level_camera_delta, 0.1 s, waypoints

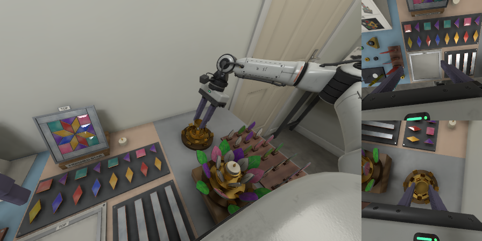R 87 376 418, -31 94 -14, -40 1 92, 44. L -366 258 47, 0 100 0, 90 0 45, 128. Base. Camera 477, 0 66 75, 100 0 0

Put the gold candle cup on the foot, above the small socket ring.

R499504500500500500487 L500500500 B500500500
